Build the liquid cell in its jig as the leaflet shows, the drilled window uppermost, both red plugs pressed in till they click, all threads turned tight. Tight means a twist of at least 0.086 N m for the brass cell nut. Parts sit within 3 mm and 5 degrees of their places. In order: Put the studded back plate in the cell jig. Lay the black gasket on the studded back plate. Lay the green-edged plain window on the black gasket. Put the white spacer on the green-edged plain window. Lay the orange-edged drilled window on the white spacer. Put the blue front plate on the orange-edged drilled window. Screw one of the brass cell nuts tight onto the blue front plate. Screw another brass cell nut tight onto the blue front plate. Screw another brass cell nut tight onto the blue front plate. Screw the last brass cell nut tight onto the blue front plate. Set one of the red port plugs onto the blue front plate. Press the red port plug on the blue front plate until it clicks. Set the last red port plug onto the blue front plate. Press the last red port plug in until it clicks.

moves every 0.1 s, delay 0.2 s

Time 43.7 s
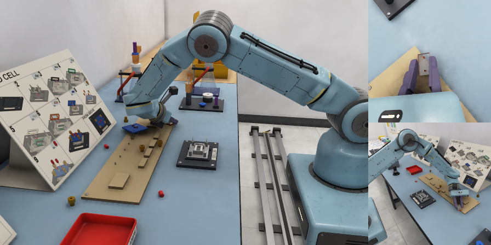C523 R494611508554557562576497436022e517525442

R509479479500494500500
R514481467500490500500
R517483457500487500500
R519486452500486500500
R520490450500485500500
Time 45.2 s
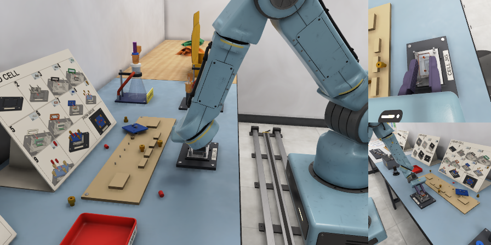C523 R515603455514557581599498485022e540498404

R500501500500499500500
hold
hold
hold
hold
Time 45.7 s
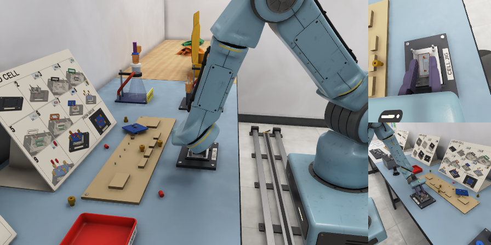C523 R515604455513557581599498486022e539499403

R499501500
R499503500501500499500
R499504500501500498500
R500504499
R500504500
R500504500
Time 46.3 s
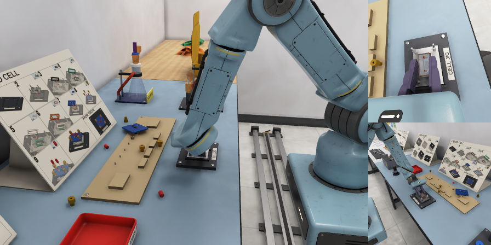C523 R515605455514556582599497486022e538500403

hold
hold
hold
hold
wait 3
R500499500
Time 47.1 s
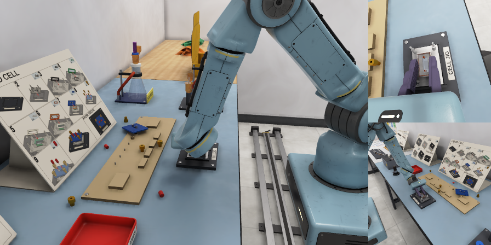C523 R515606455514556582599496486022e538501402

R500497500
R500498500497500502500
R500500501495499504500
R500502501
R500503500
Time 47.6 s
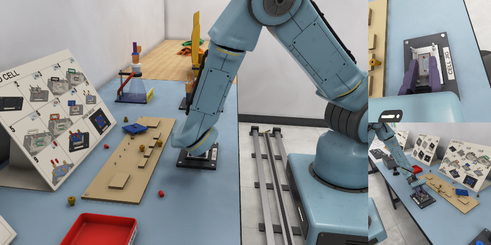C523 R515606455513557581599497486022e538500403

R500503500
R500503500
hold
hold
hold
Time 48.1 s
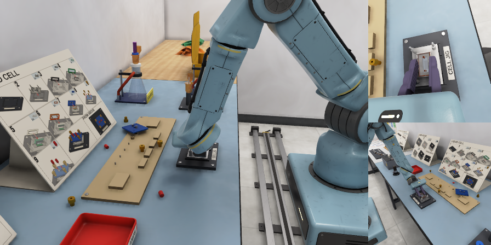C523 R515607455511559580599499486022e539499404

hold
R500502501
R500501501499500500510
R500501501499500500506
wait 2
R500500501
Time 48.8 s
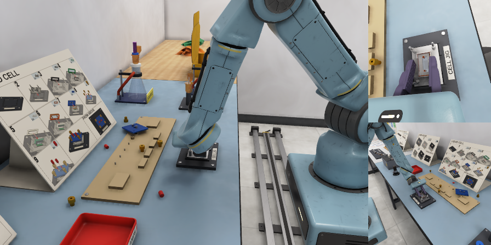C523 R515607455511560579599499486028e539499404

R500496501
R500491502500499500539
R492486507499496500500
R482484515498493499500
R471487526497488499500
R462491534496484499500
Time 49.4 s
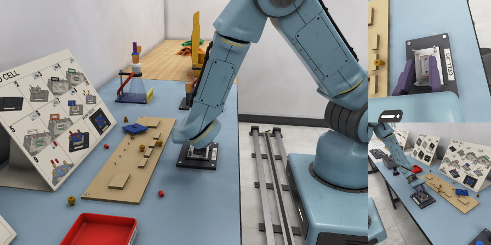C523 R514603456509561579599499489034e541496406

R458494538496482499500
R458497539496481500500
R458499538497480500500
R457501538498481500500
R456503538498481500500
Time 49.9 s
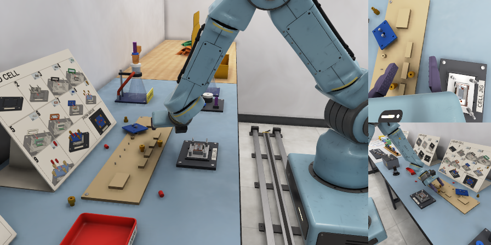C523 R494599474488566574598497518067e540494418

R457506538499480501500
R459508535500481501500
R464511531500483501500
R476513521499489501500
R489514509499495501500
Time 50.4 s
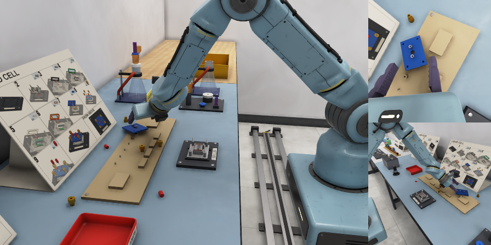C523 R473601492466568565588498548067e532501431

R495511501500497501500
R498506501
R500502500
hold
hold
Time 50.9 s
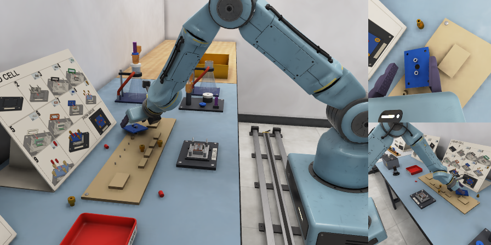C523 R464607500456568559580500560067e529506441

hold
R500506499500500499500
R500510499
R500509499
R500505499
